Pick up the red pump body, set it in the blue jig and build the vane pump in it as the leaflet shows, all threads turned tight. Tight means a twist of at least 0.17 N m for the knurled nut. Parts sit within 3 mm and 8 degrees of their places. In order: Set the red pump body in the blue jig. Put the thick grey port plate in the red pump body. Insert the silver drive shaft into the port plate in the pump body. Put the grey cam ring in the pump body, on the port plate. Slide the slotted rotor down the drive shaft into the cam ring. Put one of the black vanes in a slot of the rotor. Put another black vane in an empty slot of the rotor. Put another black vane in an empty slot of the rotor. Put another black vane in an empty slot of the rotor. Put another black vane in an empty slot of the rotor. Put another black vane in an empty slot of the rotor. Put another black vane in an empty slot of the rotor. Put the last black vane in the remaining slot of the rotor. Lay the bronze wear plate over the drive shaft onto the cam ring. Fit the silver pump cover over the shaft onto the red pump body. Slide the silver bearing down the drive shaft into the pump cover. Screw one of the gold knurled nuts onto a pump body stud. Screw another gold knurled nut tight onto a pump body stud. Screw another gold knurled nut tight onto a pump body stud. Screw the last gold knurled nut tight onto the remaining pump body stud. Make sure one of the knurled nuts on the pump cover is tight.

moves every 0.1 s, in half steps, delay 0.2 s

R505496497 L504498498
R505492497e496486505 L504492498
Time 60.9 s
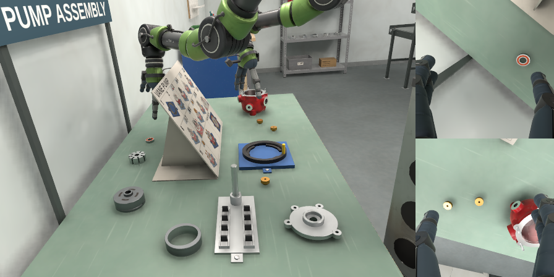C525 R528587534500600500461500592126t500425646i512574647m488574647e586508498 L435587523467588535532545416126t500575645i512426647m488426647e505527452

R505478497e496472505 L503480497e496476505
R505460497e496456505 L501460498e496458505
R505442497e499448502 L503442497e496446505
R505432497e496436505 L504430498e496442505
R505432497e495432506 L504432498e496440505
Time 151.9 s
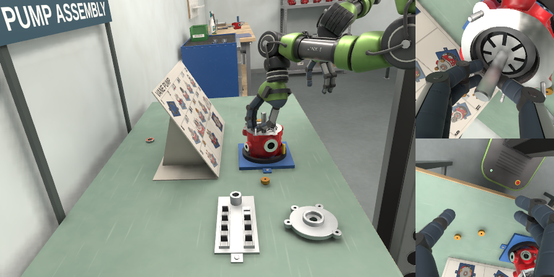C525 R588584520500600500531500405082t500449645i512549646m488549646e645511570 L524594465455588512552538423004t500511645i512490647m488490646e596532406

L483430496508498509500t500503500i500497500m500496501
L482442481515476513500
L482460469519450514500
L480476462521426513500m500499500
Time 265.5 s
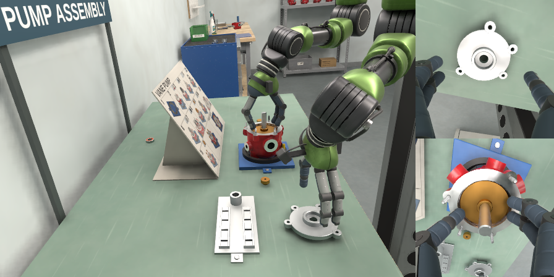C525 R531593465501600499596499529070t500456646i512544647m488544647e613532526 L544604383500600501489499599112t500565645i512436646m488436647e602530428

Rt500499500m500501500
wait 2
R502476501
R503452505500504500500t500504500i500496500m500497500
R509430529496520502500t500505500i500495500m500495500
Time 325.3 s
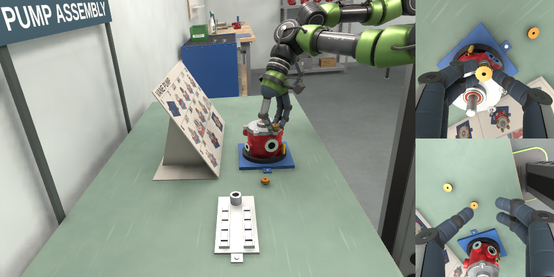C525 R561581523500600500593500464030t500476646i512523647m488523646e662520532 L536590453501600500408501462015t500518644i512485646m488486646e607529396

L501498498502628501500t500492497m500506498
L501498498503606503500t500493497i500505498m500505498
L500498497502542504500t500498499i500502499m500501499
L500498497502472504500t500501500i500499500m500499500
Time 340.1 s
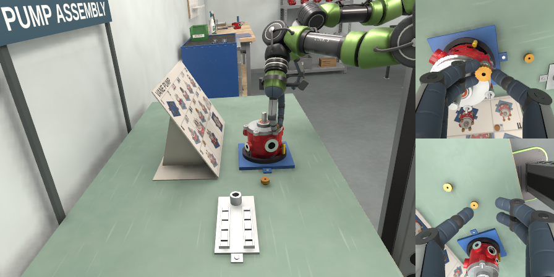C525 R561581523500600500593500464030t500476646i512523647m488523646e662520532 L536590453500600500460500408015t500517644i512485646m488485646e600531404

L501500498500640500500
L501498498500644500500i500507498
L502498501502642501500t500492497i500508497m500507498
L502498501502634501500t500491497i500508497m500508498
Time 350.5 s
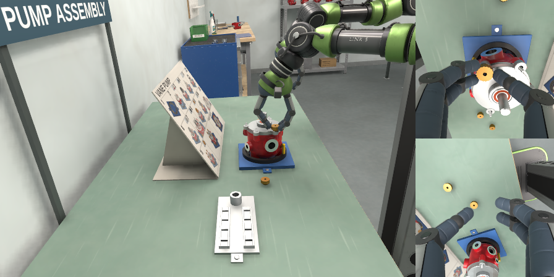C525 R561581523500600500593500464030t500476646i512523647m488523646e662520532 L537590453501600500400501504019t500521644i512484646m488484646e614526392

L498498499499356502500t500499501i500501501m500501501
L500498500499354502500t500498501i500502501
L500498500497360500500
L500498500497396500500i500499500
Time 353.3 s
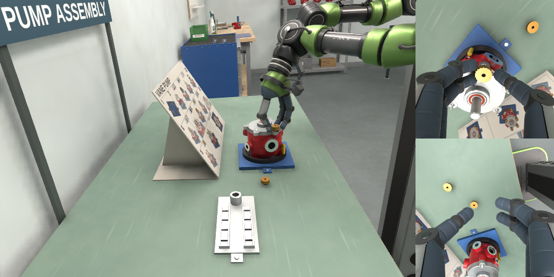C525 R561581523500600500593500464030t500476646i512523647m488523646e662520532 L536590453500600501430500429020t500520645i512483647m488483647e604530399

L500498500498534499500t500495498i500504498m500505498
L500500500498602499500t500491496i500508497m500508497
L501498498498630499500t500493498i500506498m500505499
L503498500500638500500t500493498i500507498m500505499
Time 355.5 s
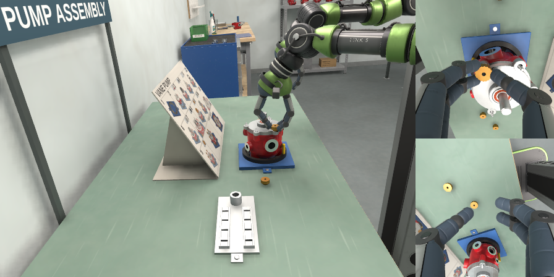C525 R561581523500600500593500464030t500476646i512523647m488523646e662520532 L536590453500600500403500524013t500517644i512486646m488487646e617525392

Lt500502500i500498500m500498500
Lt500502500i500497500m500497500
hold
Lt500501499m500498499
Lt500499499
L500500500i500498500m500498500
Lt500501501i500497500m500496501
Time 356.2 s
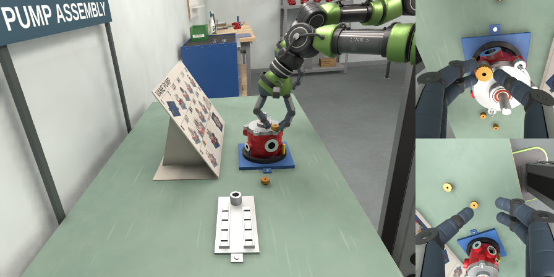C525 R561581523500600500593500464030t500476646i512523647m488523646e662520532 L536590453500600500403500524020t500520643i512482646m488483645e617525392

Lm500496501
Lt500502501i500498500
Lt500502501
Li500499500m500499500
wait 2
R491516492500494500500 L500480497500494500500t500502500i500499500m500498500
R481536486500490500500 L494460492501486498500
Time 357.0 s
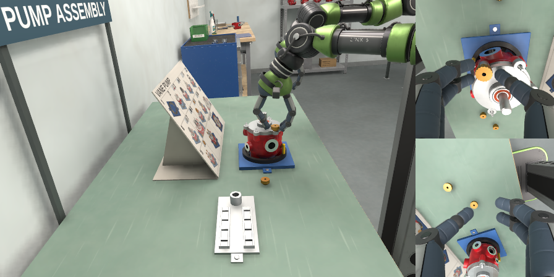C525 R561581523500600500593500464030t500476646i512523647m488523646e662520532 L536590453500600500403500524027t500522645i512478647m488479646e617525392

R463566476500482500500 L479446482503462497500i500499500
R453586469500476500500 L462446467502438494500
R445596466500472500500 L444454451501420496500
R446596464499472502500 L428466437500412497500
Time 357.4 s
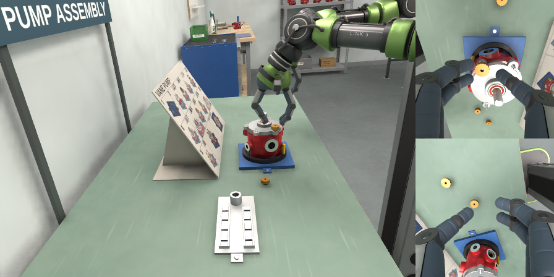C525 R556590519500600500596500472030t500476646i512523647m488523646e656523532 L534583450501600501400501507030t500524645i512477647m488477646e617526394

R455580469499476502500 L415482424498408499500
R467560477499482502500 L406492416497408500500
R481534486 L402500409496408499500
L395504404494408500500
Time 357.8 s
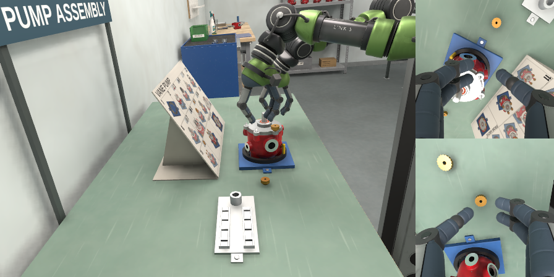C525 R548605514500600500599500487030t500476646i512523647m488523646e647527531 L519579437502600503413503451030t500524645i512477647m488477646e612529405

L391508400494408500500
L391512397494406500500
L389514396496406502500
L389514396496408502500
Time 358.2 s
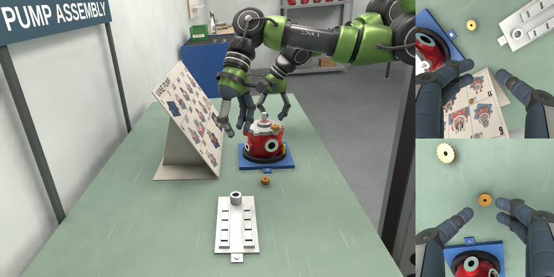C525 R547607513500600500599500488030t500476646i512523647m488523646e645528530 L503580423501600502444502417030t500524645i512477647m488477646e595532415

L394512400496414502500
L404512409496422502500
L424508426496438502500
L447506446497454500500
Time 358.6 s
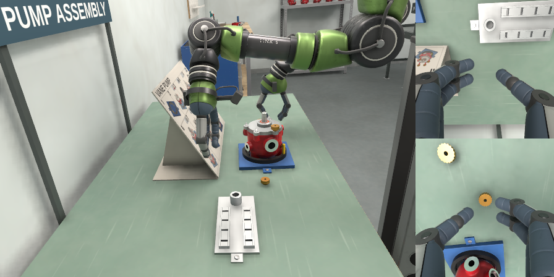C525 R547607513500600500599500488030t500476646i512523647m488523646e645528530 L485583406500600501491501400030t500524645i512477647m488477646e573531418

L469502468497472500500
hold
hold
hold
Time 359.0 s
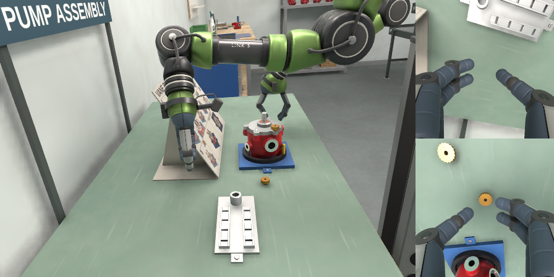C525 R547607513500600500599500488030t500476646i512523647m488523646e646528531 L478584399500600500512500401030t500524645i512477647m488477646e562528416

L503498500
hold
R502508501
R502524501
R502538501
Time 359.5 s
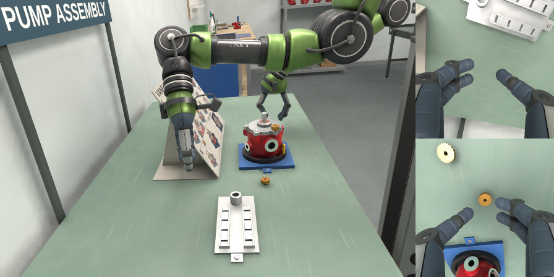C525 R547607513500600500599500488030t500476646i512523647m488523646e646528530 L478584399500600500513500401030t500524645i512477647m488477646e562528416

R502548501
R502546501
R504538501
R503526500
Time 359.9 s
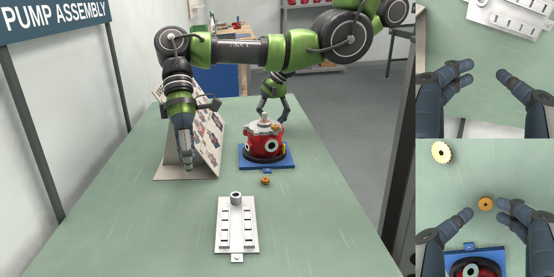C525 R547613513500600500599500488030t500476646i512523647m488523646e643528530 L478584399500600500513500401030t500524645i512477647m488477646e562528416

hold
hold
hold
Rt500505500i500495500m500495500
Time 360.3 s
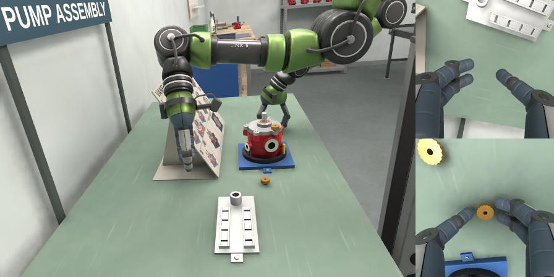C525 R547617513500600500599500488030t500476646i512523647m488523646e642529530 L478584399500600500513500401030t500524645i512477647m488477646e562528416

hold
Rt500505500i500495500m500495500
Rt500505500i500495500m500495500
Rt500505500i500495500m500495500
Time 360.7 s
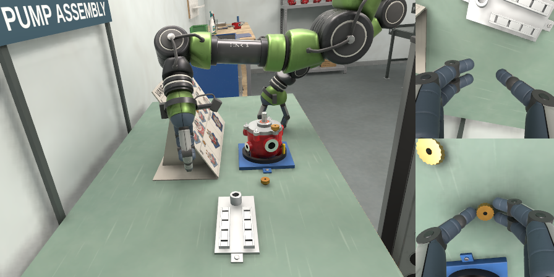C525 R547617513500600500599500488021t500480646i512518647m488519647e642529530 L478584399500600500513500401030t500524645i512477647m488477646e562528416

Rt500505500i500495500m500495500
Rt500501500i500499500m500499500
Rt500506497i500496498m500496498
Rt500511495i500492496m500493497
Rt500514494i500489496m500490496
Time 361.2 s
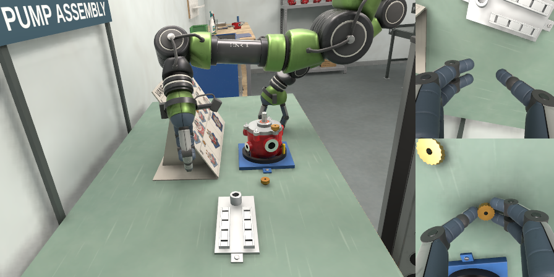C525 R547617513500600500599500488016t500483646i512516647m488516647e642529530 L478584399500600500513500401030t500524645i512477647m488477646e562528416

R502496501i500489496
R502490501t500512495
R502484501
R503482500t500511496
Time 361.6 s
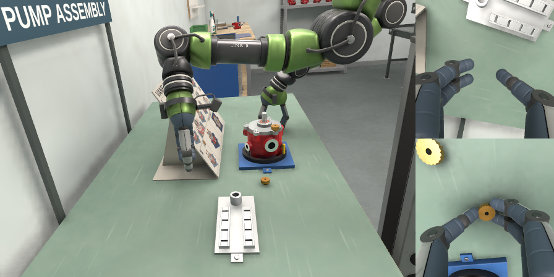C525 R547617513500600500599500488013t500485645i512515647m488515646e643529530 L478584399500600500513500401030t500524645i512477647m488477646e562528416

R501484498
hold
hold
hold
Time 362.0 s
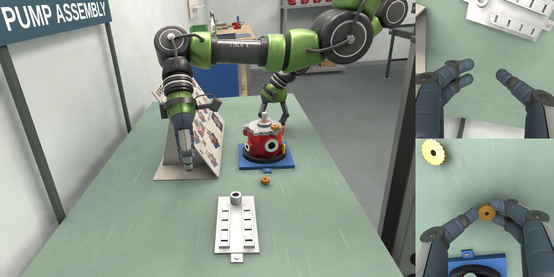C525 R547615513500600500599500488013t500485645i512515647m488515646e643528530 L478584399500600500513500401030t500524645i512477647m488477646e562528416

R496480486500492500500
R491460468500484500500
R482430442500474500500
R476410418500466500500
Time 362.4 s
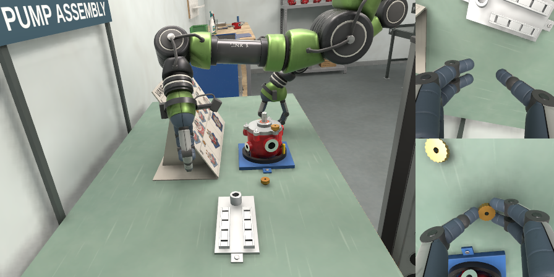C525 R546612511500600500600500491013t500485645i512515647m488515646e643528530 L478584399500600500513500401030t500524645i512477647m488477646e562528416

R470392400500458500500
R468388390500454500500
R467396386498454499500
R468410387498458499500
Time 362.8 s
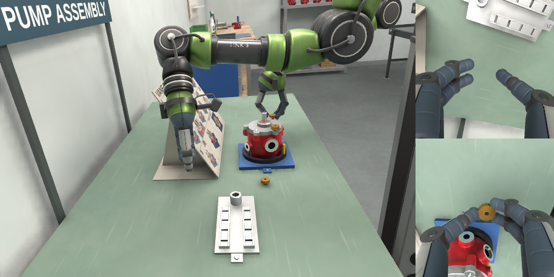C525 R542596497499600501599501513013t500485645i512515647m488515646e638529533 L478584399500600500513500401030t500524645i512477647m488477646e562528416

R475432404498466499500
R481452425498474499500
R490474457
R497488479
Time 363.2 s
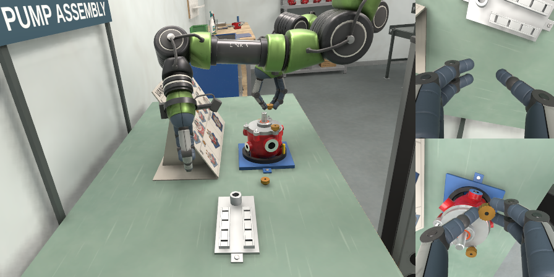C525 R537583480500600500594500534013t500485645i512515647m488515646e628532530 L478584399500600500513500401030t500524645i512477647m488477646e562528417

hold
hold
R502498501499500502500
hold
